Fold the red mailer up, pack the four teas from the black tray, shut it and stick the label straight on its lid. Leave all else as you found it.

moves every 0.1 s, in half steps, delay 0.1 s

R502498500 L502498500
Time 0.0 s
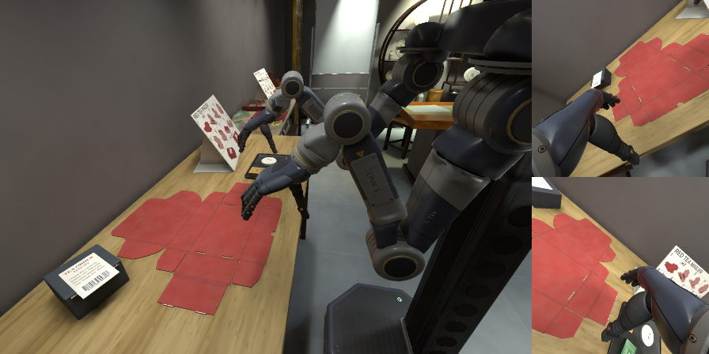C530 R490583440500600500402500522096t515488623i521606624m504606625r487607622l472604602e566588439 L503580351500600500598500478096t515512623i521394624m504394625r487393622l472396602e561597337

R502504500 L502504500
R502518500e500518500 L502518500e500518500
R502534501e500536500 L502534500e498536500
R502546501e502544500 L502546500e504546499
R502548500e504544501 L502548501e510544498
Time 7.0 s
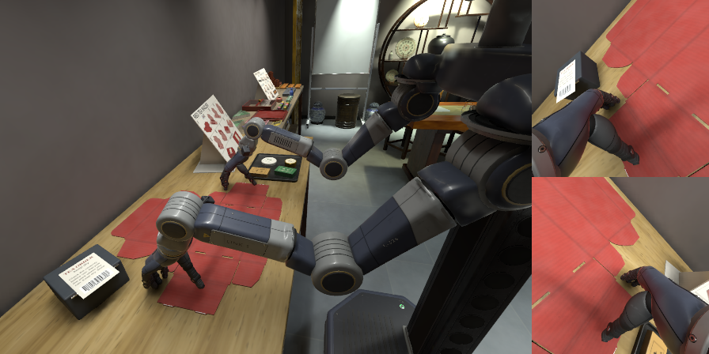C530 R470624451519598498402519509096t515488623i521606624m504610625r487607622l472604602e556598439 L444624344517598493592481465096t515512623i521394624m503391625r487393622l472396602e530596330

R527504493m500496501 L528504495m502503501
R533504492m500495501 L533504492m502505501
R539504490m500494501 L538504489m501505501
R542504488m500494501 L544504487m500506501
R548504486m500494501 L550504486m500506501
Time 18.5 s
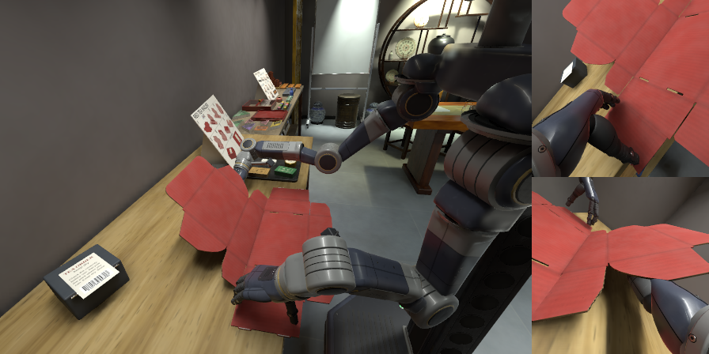C530 R466630423484591463464460416030t556604574i527644597m504653602r483645598l461621588e552594442 L497623327499600501584501445096t515512623i521394624m504394626r487393621l472395602e576618326

hold
hold
hold
hold
hold
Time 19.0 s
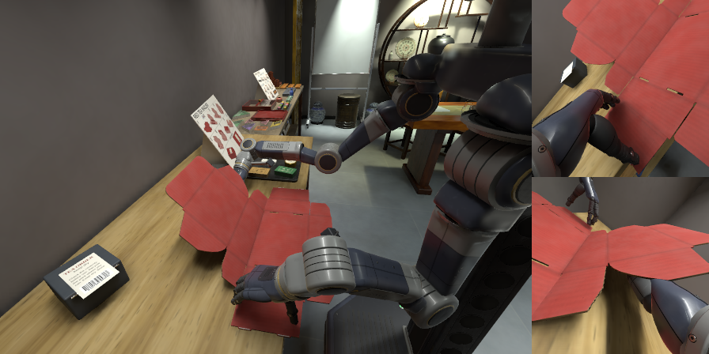C530 R466630423484591463464460416030t556604574i527644597m504653602r483645598l461621588e552594442 L497623327499600501584501445096t515512623i521394624m504394626r487393621l472395602e576618326

hold
hold
hold
hold
hold
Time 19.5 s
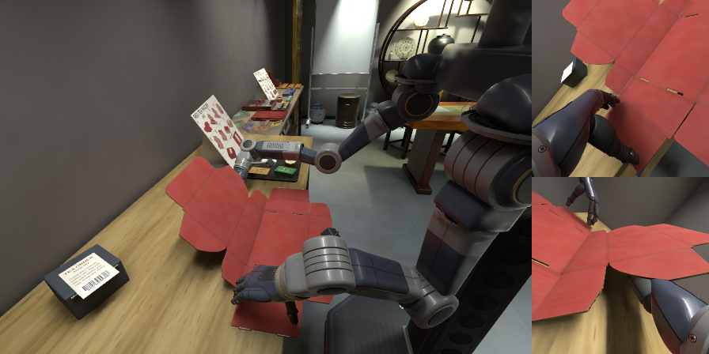C530 R466630423484591463464460416030t556604574i527644597m504653602r483645598l461621588e552594442 L497623327499600501584501445096t515512623i521394624m504394626r487393621l472395602e576618326

hold
hold
hold
hold
hold
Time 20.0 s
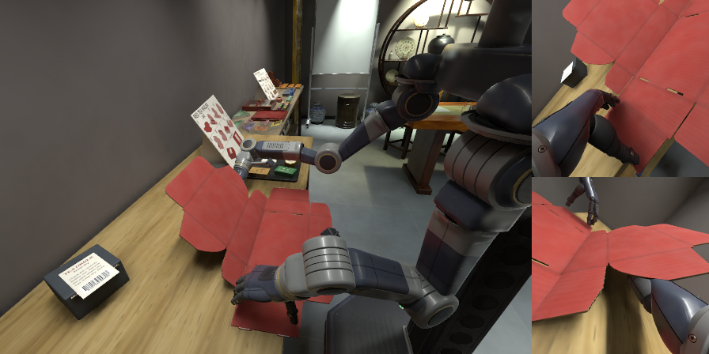C530 R466630423484591463464460416030t556604574i527644597m504653602r483645598l461621588e552594442 L497623327499600501584501445096t515512623i521394624m504394626r487393621l472395602e576618326

hold
hold
hold
hold
hold
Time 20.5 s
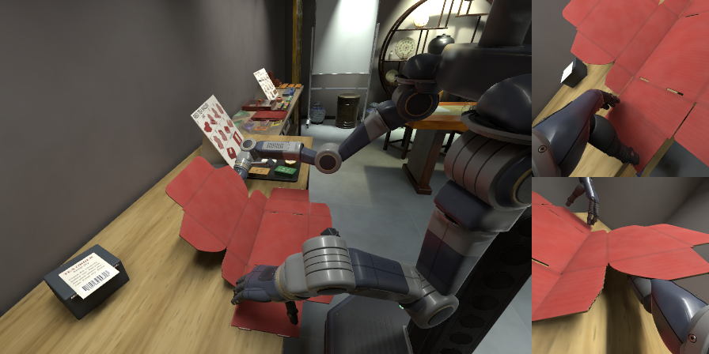C530 R466630423484591463464460416030t556604574i527644597m504653602r483645598l461621588e552594442 L497623327499600501584501445096t515512623i521394624m504394626r487393621l472395602e576618326

hold
hold
hold
hold
hold
